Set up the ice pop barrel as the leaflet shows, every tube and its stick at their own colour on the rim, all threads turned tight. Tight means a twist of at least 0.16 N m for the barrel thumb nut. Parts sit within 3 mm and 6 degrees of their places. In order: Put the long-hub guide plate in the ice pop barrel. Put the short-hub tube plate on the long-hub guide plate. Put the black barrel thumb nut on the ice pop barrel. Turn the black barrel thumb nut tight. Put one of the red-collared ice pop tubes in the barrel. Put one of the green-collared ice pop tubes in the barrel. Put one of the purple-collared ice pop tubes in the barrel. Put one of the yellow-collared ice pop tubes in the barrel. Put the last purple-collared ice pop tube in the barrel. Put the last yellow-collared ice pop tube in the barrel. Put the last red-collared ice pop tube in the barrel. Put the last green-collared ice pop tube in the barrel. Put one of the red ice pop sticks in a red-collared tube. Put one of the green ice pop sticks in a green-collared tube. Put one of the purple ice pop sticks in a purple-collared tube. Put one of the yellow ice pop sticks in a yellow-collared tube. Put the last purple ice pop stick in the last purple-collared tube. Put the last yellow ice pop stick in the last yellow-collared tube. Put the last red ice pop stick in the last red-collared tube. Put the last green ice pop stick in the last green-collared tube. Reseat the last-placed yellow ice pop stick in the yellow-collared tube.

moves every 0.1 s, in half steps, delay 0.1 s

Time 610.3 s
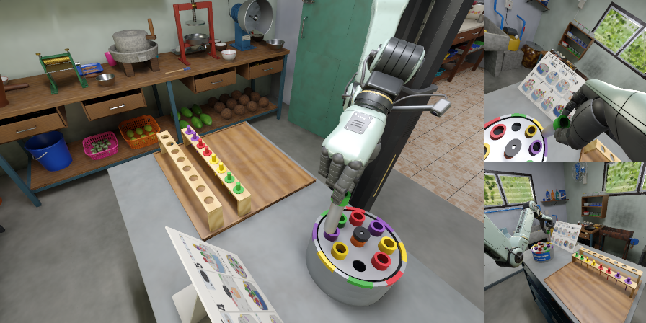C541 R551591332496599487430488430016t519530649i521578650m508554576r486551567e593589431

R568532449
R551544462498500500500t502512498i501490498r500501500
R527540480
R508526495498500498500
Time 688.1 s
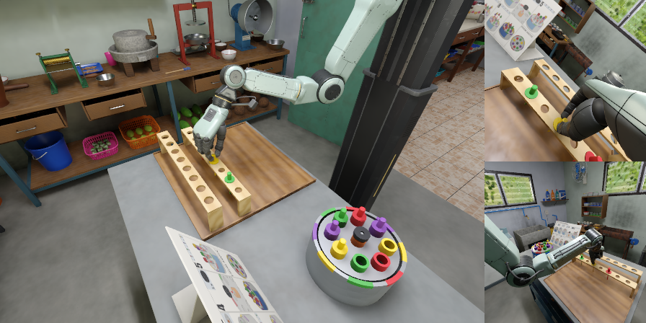C541 R474630413500600500433500426001t519542649i521572650m508553589r487548580e572590459

R500462500t501509497i502491497
R500434500i501491497r500500496
R502410498t501509498m500500496r500500497
R511400489t501509497r500500497
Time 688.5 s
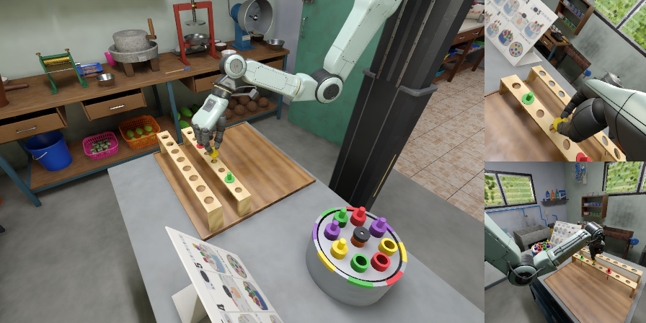C541 R474620413500600500433500426000t519544648i522571649m508553585r487548575e571589458

R526406478500498498500m500500496r500500497
R549422462m500500496r500501497
R568440447500496498500r500501497
R578454440m500500497r500501497
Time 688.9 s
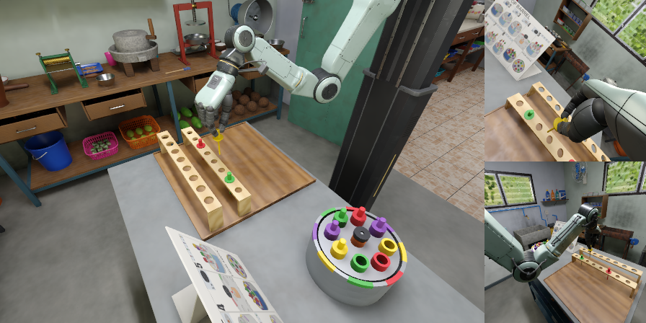C541 R482601407500600500434500425000t519544648i521571649m508553580r487549571e568588455

R582464438502496498500i501491498m500500497r500501497
R583474436502494500500
R585480433500494498500
R585482433m500501499r500502499
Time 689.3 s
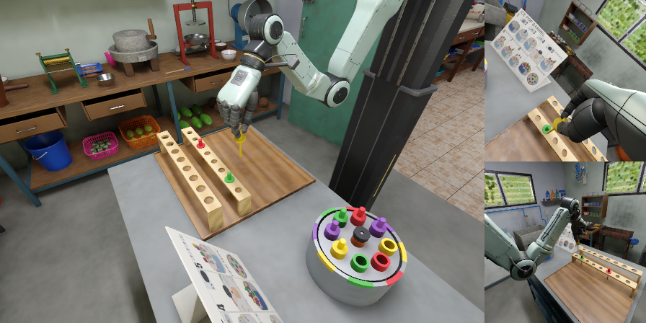C541 R500593393499600501436500423000t519544648i521571650m508553577r487550568e574589451

R583484436500496498500
R585488435500494500500
R585490435
R583492434498496498500
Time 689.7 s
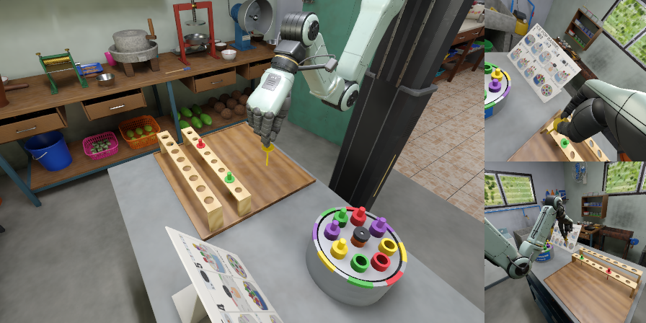C541 R518590378499600501439500421000t519544648i521571650m508554576r487552567e581590446

R583492434498496498500
R585494435500496498500
R585496435500494498500
R583496436
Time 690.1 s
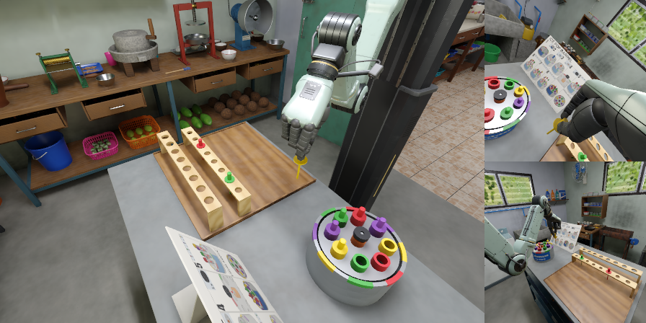C541 R537588363500600500441500419000t519544648i521571650m508554576r487552567e587591441

R583498436500496500500
R585500435500496500500
R585500435498496498500
R583504436498494498500
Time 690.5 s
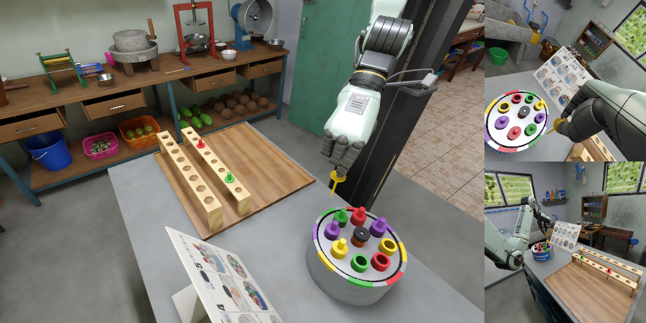C541 R556588348500600501443500418000t519544648i521571650m508554576r487552567e593590434

R583508434
R583514436500496500500
R582522438
R568536449498496498500
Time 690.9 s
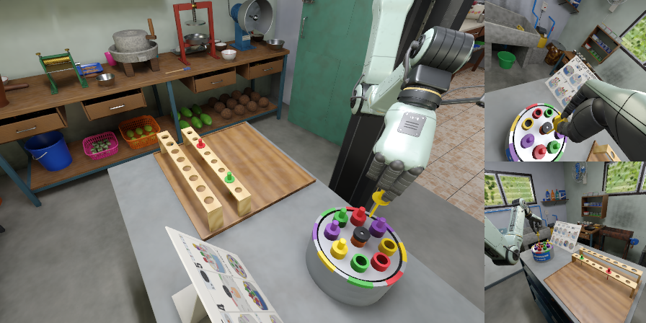C541 R575591333500600501446501416000t519544648i521571650m508554576r487552567e599588427

R551542462
R527536480
R506524496
R498512502
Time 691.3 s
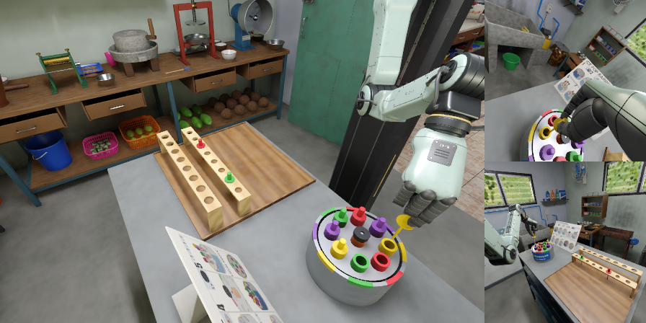C541 R584599326500600501447501415000t519544648i521571650m508554576r487552567e603587426

hold
hold
hold
R498504500496500500500
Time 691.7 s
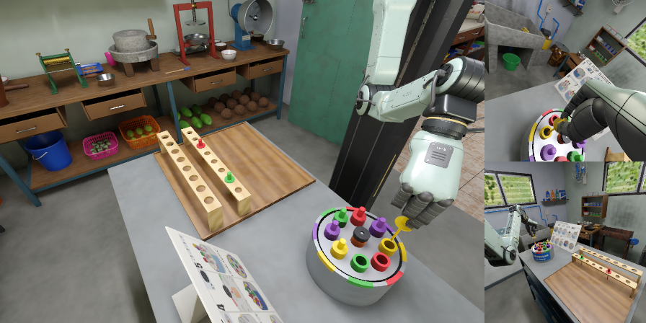C541 R584600326500600500447500415000t519544648i521571650m508554576r487552567e603588427

R496510500494500498500
R496520500494500498500
R498534500494500498500
R500554500
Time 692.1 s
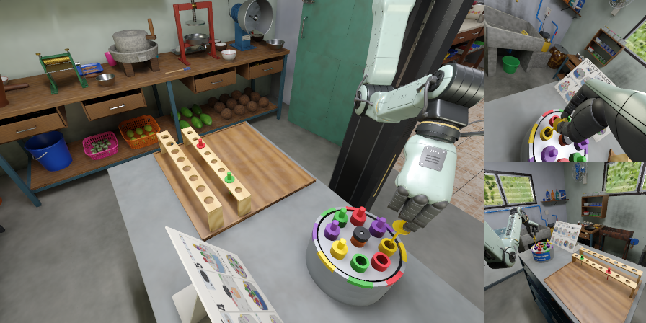C541 R583603326501600496447497415000t519544648i521571650m508554576r487552567e603589430

R500564500
R500558502
R498542500
R498530500
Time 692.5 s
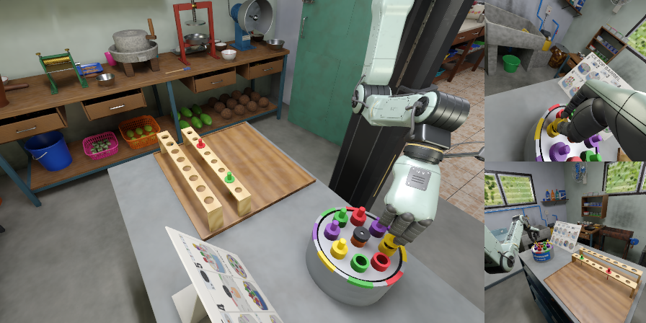C541 R583616326501600495447497415000t519544648i521571650m508554576r487552567e603591436

R500520502t501508498i501490497
R500510502
hold
R500504500
